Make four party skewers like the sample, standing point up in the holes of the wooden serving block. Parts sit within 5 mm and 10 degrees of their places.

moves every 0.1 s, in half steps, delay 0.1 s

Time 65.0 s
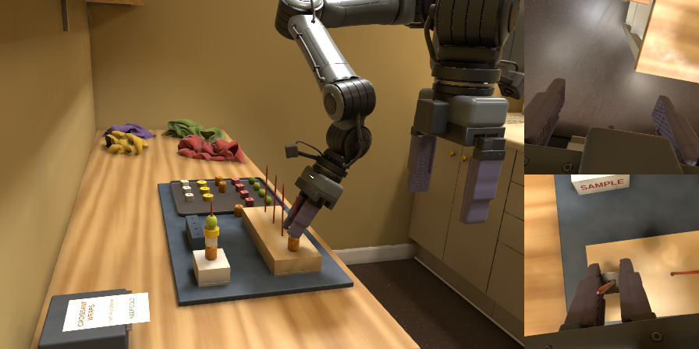C517 R518598462452586485469500595020e520492523 L556550380500600500473500596094e618447357

hold
hold
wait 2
R500470500
R500440500
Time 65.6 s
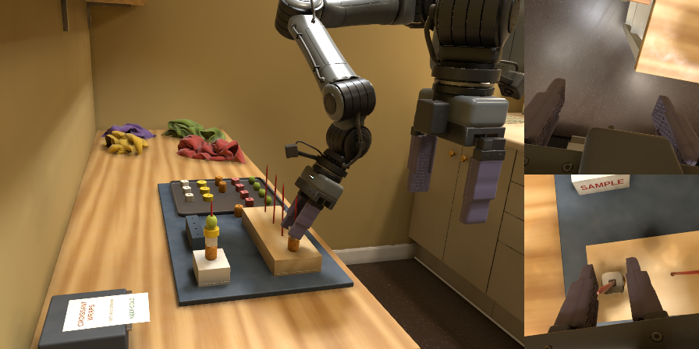C517 R518597462452587485469500595032e520492523 L556550380500600500473500596094e618447357

R497418500
R500408500500500500508e494436509
R495416503
R490434507
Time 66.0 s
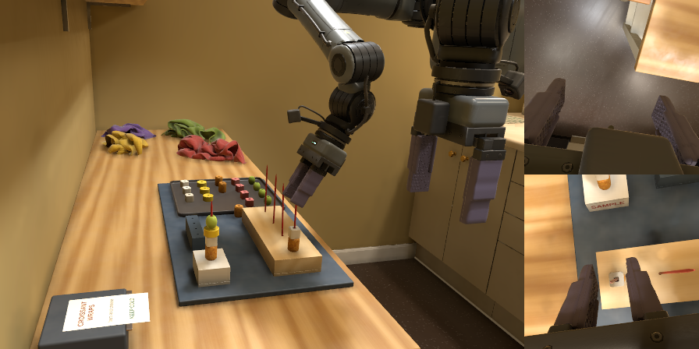C517 R517577462452586484469500595032e518477526 L556550380500600500473500596094e618447357

R476462522501500494500
R456486535503502491500
R439508550505502487500
R432524557505502482500
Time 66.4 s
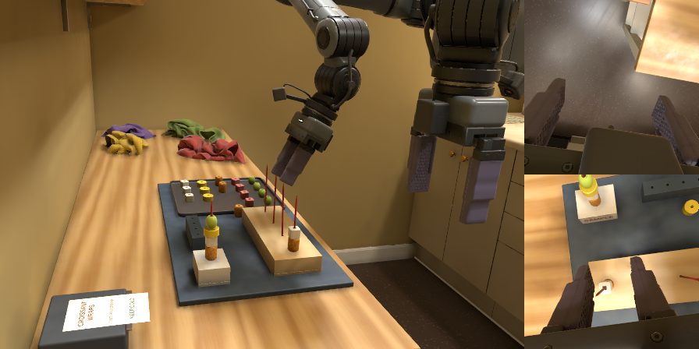C517 R510572468456589486470500595040e516474534 L556550380500600500473500596094e618447357

R431542558505502482500
R434554556504502485500
R439562552504502485500e497526538
R441566551504500485500
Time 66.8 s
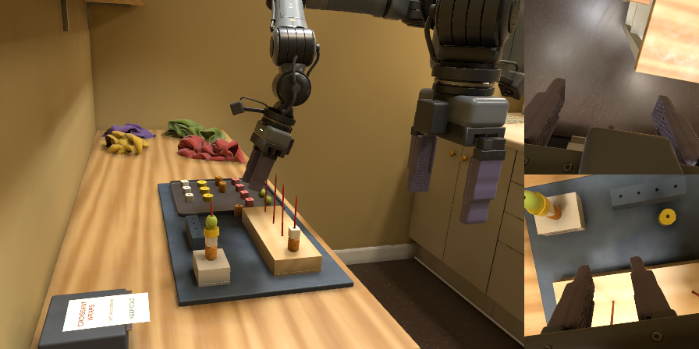C517 R495582480468594490472500596040e514478550 L556550380500600500473500596094e618447357

R441566548503500483500
R442566550505502482500
R444564549504502485500
R448560544504502488500
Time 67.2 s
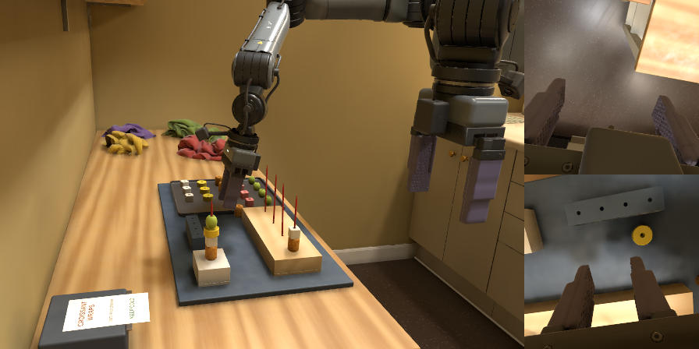C517 R482597492481598494472500596040e514485554 L556550380500600500473500596094e618447357

R459548536503502491500
R471532525501502492500
R485518513
R495504503502500499500
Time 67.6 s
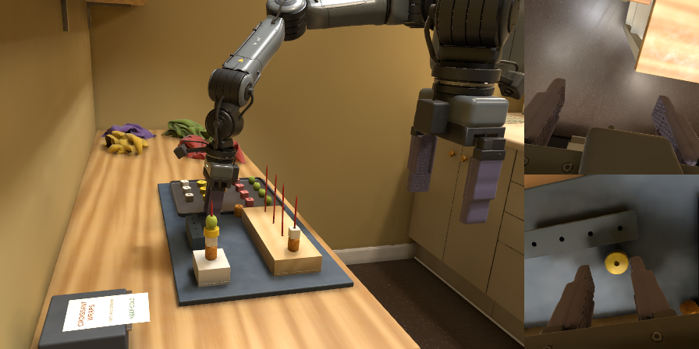C517 R474606499488599496474501596040e514493552 L556550380500600500473500596094e618447357

R500500500
hold
R500504500
R501524502
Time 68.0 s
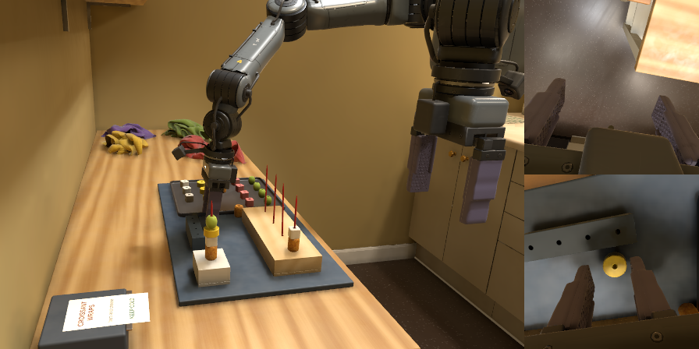C517 R474606499488599497474500596040e515493551 L556550380500600500473500596094e618447357

R502544503500500500497
R504546502
R501534502
R498518501
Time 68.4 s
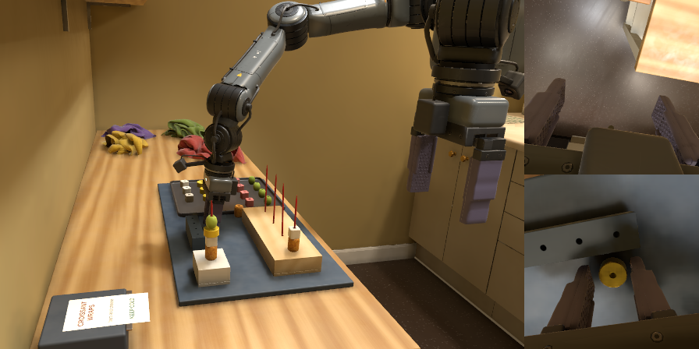C517 R474615499489599497474500596040e515498549 L556550380500600500473500596094e618447357

R500506500501500502496
hold
R500498500500500500497
hold
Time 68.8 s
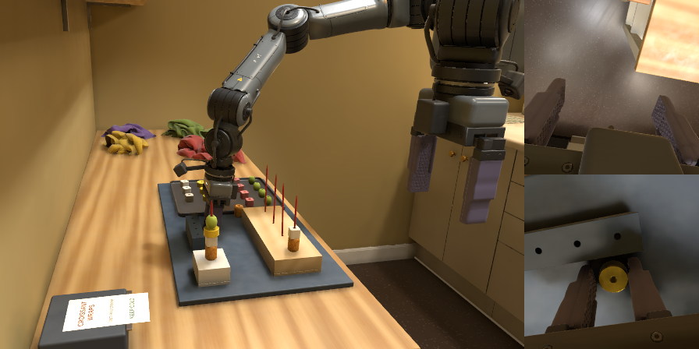C517 R474616499488599497473500596032e516500548 L556550380500600500473500596094e618447357

R500500500500500500497
hold
R500500500500500500497
hold
R500496500
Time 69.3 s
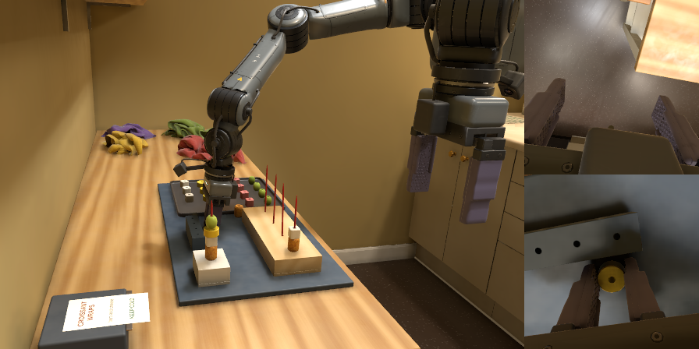C517 R474616499488599497473500596028e516500548 L556550380500600500473500596094e618447357

R503470498
R511442495e492454520
R527424486e492440523
R546418478
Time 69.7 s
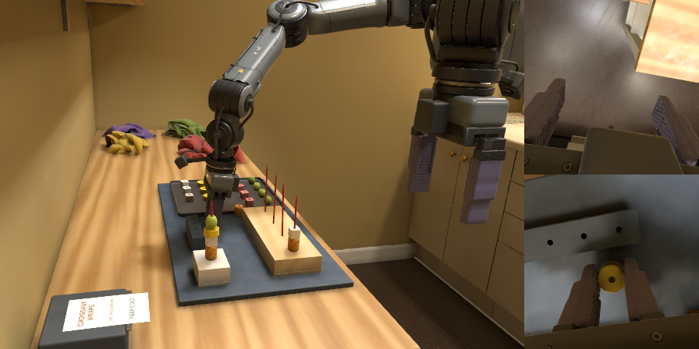C517 R475610499488599497474500596028e515495551 L556550380500600500473500596094e618447357

R553414475
R553414475
R556418476
R561422472
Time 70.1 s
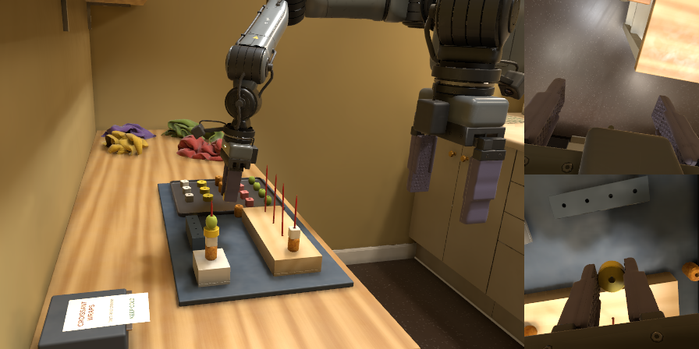C517 R486591494487599497474500596028e514482555 L556550380500600500473500596094e618447357

R569432466499500498500
R579446462e502466482
R585466461
R585482461
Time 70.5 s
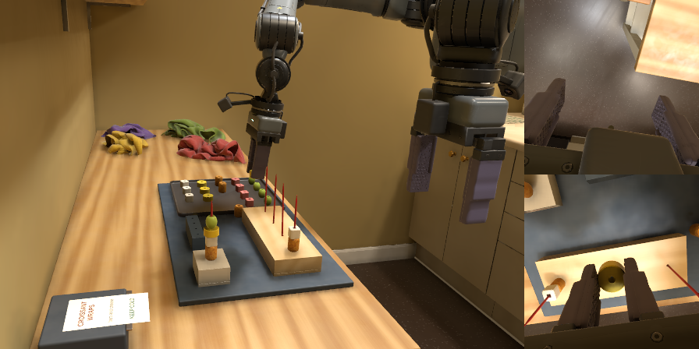C517 R501576487488599496473500596028e514474555 L556550380500600500473500596094e618447357

R570492468
R549498476
R524502488
R508502497
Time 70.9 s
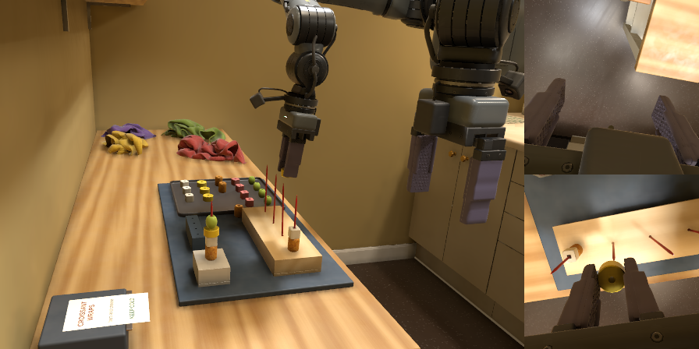C517 R517573480488599496473500596028e514473548 L556550380500600500473500596094e618447357

hold
R500500500
R501500494
R502500472
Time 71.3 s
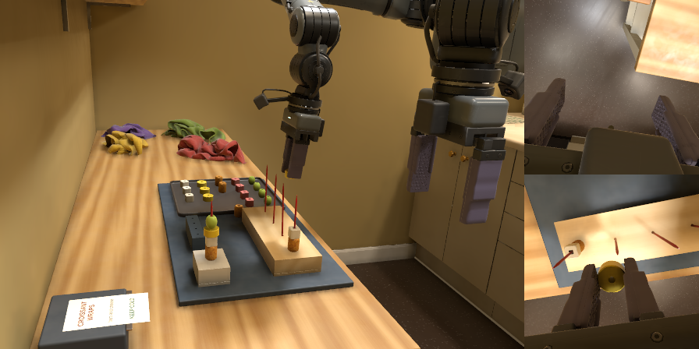C517 R518573479488599496474500596028e514473547 L556550380500600500473500596094e618447357

R506502445
R508504431
R508506434
R504510453
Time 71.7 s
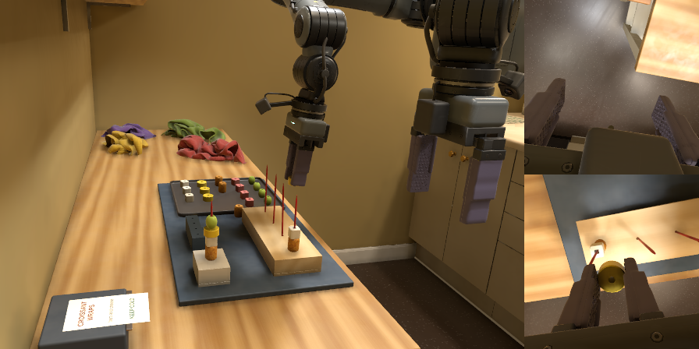C517 R519574467488599497473500596028e515475537 L556550380500600500473500596094e618447357

R503514473
R502520489
R500526497e504508488
R498536501e501516494
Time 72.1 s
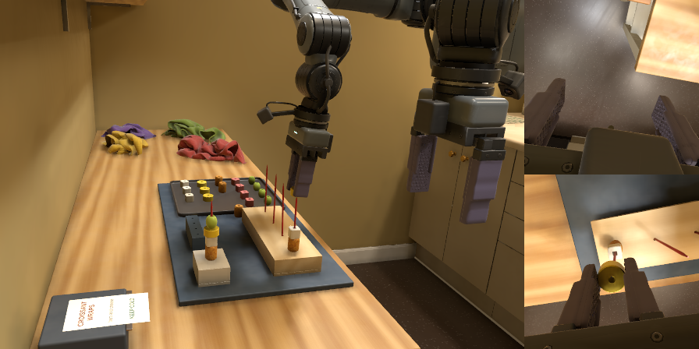C517 R520578462488599497474500596028e517478530 L556550380500600500473500596094e618447357

R498548504e501530494
R500558503
R500560503
R501546502500500500500
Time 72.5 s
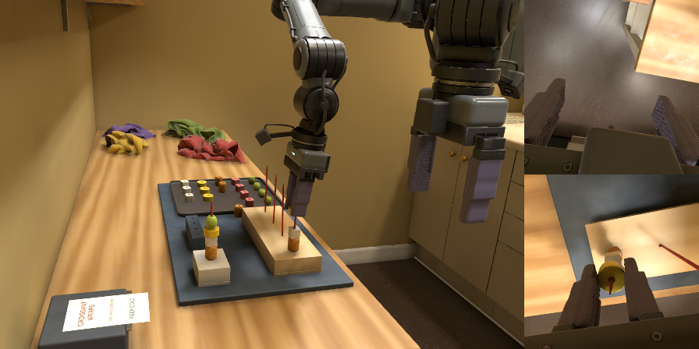C517 R519589462488599497473500596028e517483528 L556550380500600500473500596094e618448357

R501528502
R500514500
R498504501500500500512
hold
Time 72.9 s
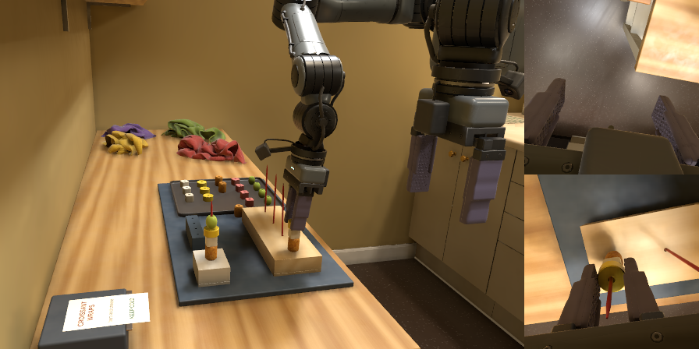C517 R519595463488599497473500596028e518488527 L556550380500600500473500596094e618448357

hold
hold
hold
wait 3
R529500507
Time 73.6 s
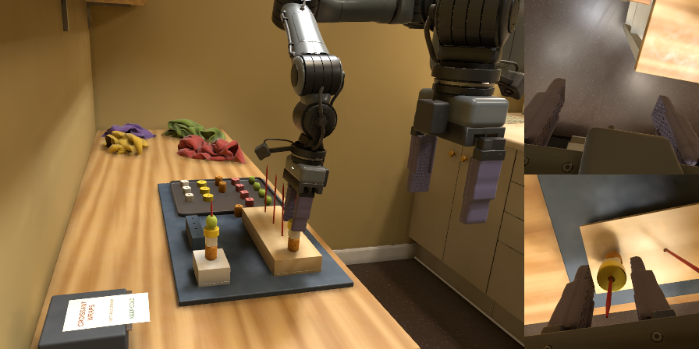C517 R519594463488599497473500596040e518488527 L556550380500600500473500596094e618448357

R556500514
R563502524
R551500535500500503497
R522500553499500506496
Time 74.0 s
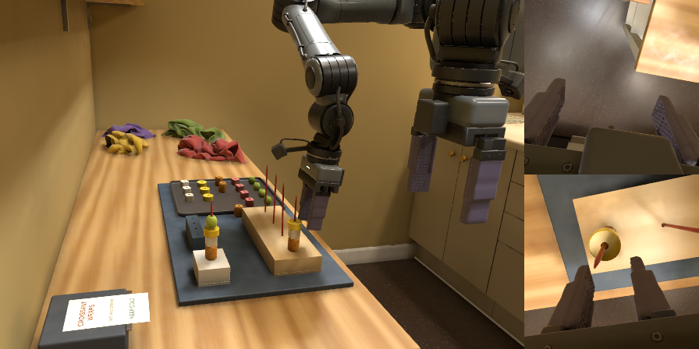C517 R530595467488599497473500596040e517489530 L556550380500600500473500596094e618448357

R495500569499500508500e488488552
R476502585496500512500e486482571
R468504593496500512500
R465506597496500512497
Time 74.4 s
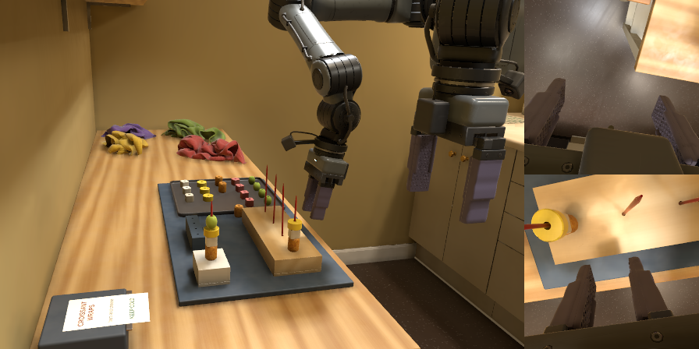C517 R529595481481598495473500596036e515487540 L556550380500600500473500596094e618447357

R465508597496500515500
R467514596496500515500e506510610
R467516596496500512500e522532633
R467516599496500512500e538538646
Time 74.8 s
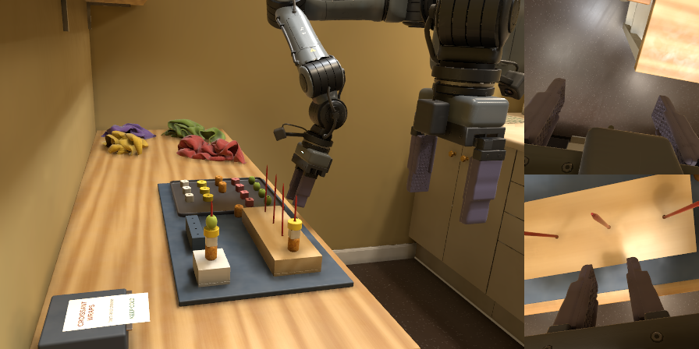C517 R521597505470595491473500596033e516489571 L556550380500600500473500596094e618447357

R465516597498500514500e555536645
R466518594496500515500e572530642
R464518596496500515500e585520636
R468518598498500514500e592516619
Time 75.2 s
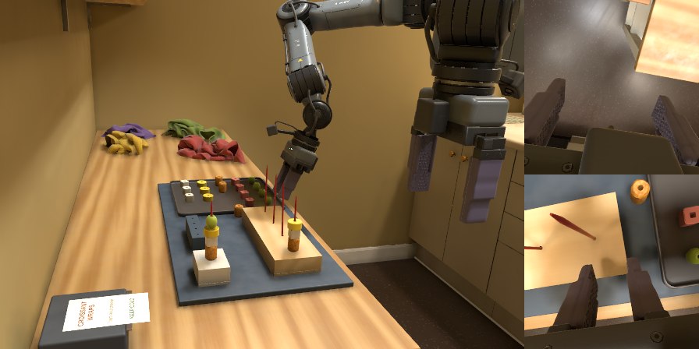C517 R514600523462592489474500596033e526494595 L556550380500600500473500596094e618447357

R470514589496500512500e589508596
R473512570495500511500e572504569
R479508551497500509500e551504542
R489504527
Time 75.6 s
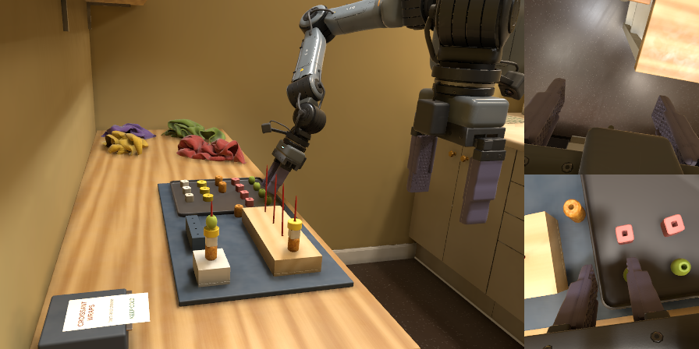C517 R507604543454588487474500597033e544496616 L556550380500600500473500596094e618447357

hold
hold
hold
hold
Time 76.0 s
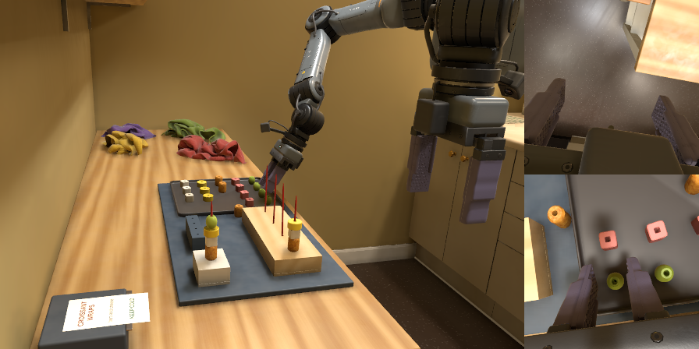C517 R506604546452586487474500597033e548496619 L556550380500600500473500596094e618447357

hold
R500500497
R502500496
hold
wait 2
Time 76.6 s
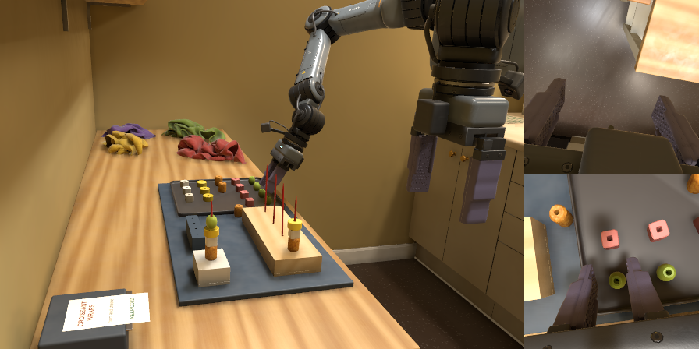C517 R506604546452586487474500597033e547497618 L556550380500600500473500596094e618447357

R500520503
R500540503500498500497
R501544502
R500538500
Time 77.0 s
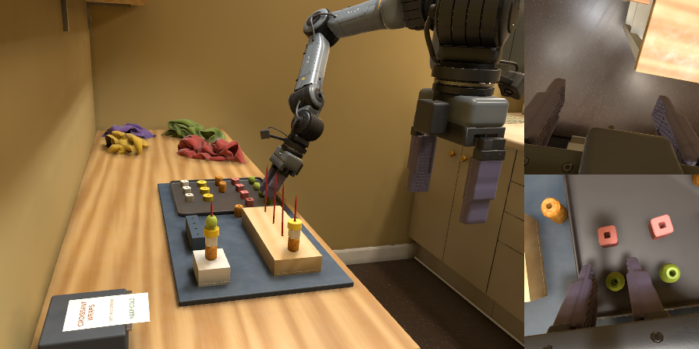C517 R506611546452587487473500596033e546500616 L556550380500600500473500596094e618447357

R500522500
hold
R498500501500500500497
hold
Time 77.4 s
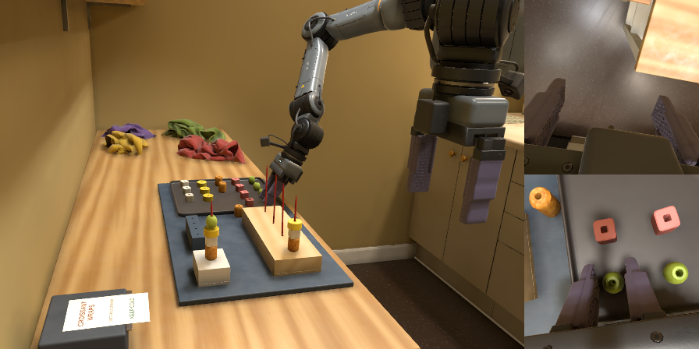C517 R506614546452586487473500596027e545501615 L556550380500600500473500596094e618447357

R500500500500500500497
hold
R500500500500500500497
hold
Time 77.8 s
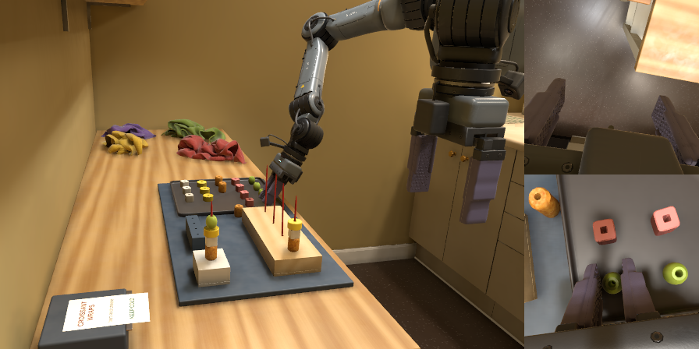C517 R506614546452586487473500596021e545501615 L556550380500600500473500596094e618447357

R500500500500500500497
hold
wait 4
R500472497
R502442489
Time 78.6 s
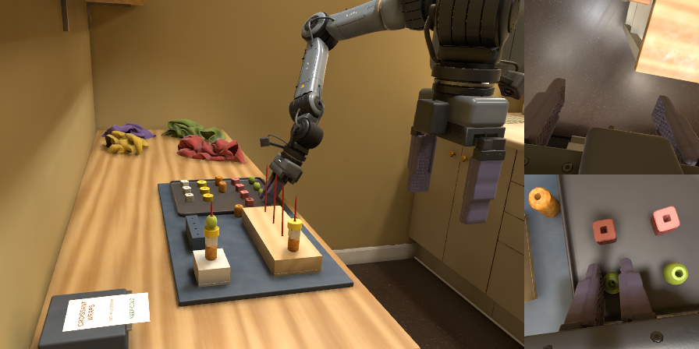C517 R506613546452587487473500596020e545501615 L556550380500600500473500596094e618447357

R503426469
R506422452e482476488
R506420442
R508420441
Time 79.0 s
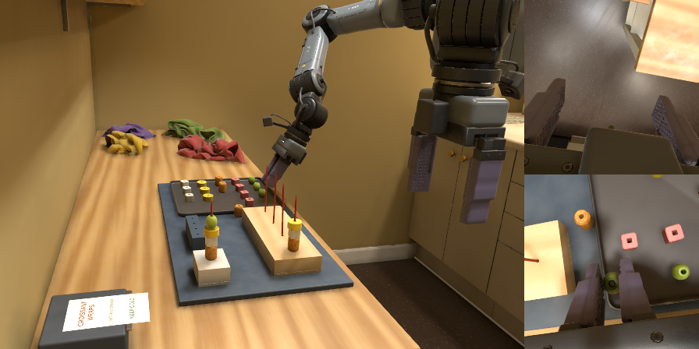C517 R507596538452586486473500596020e545496617 L556550380500600500473500596094e618447357

R510422437
R509424435
R509432428e423472410
R510444420
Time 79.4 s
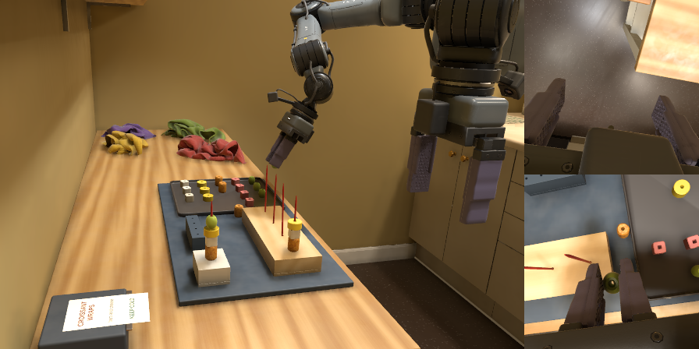C517 R510579524451586486473500596020e534492607 L556550380500600500473500596094e618447357

R510460410e423466368
R515474402e431448348
R514488400e447436340
R515498402e470434341
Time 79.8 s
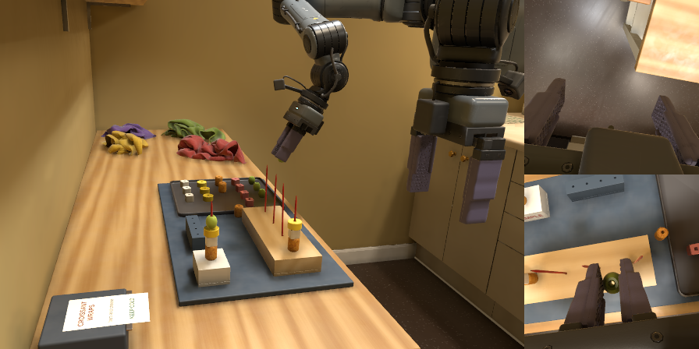C517 R512571504451586486473500596020e518483579 L556550380500600500473500596094e618447357

R514502405e488450360
R513502410500500497500e499480386
R512502426e505486416
R509502447e509480433
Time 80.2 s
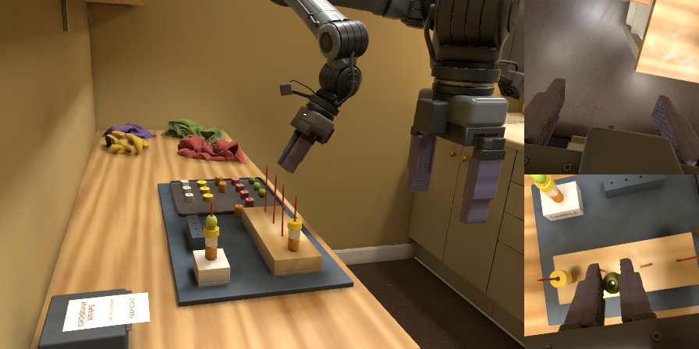C517 R515572484452587487473500596020e514473548 L556550380500600500473500596094e618447357

R504500475e506482464
hold
hold
R500500500
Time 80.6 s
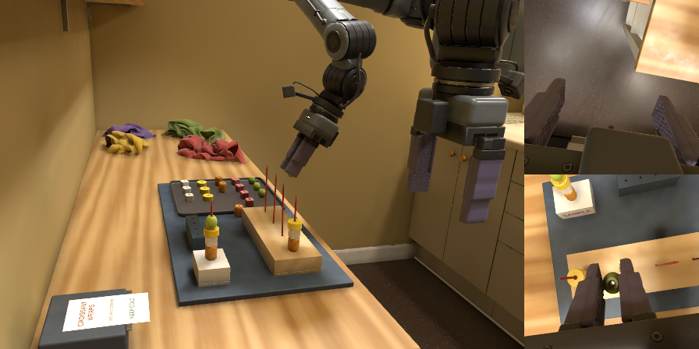C517 R516572479452587487473500596020e516470539 L556550380500600500473500596094e618447357

R501500494
R502500472
R504502446500502503500
R504504432
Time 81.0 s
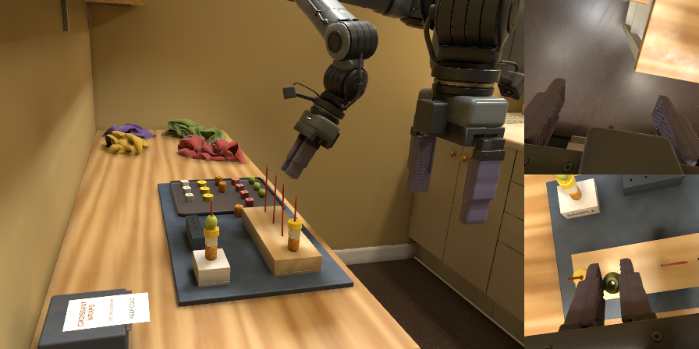C517 R516572473452587487474500597020e517471533 L556550380500600500473500596094e618447357

R506506432500500500500
R506510452
R502514474
R500520490
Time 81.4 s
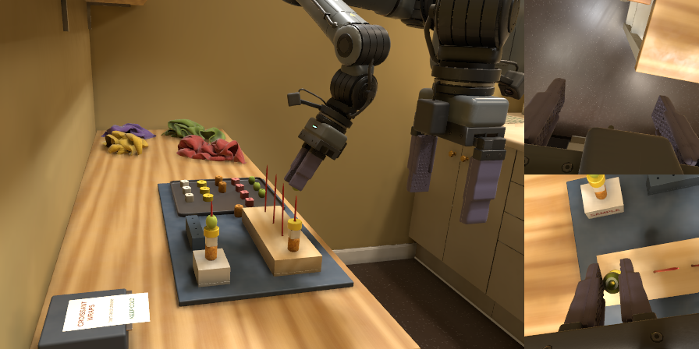C517 R517574462452587487474500597020e519474525 L556550380500600500473500596094e618447357

R500524497
R500532500
R500540503
R501544502
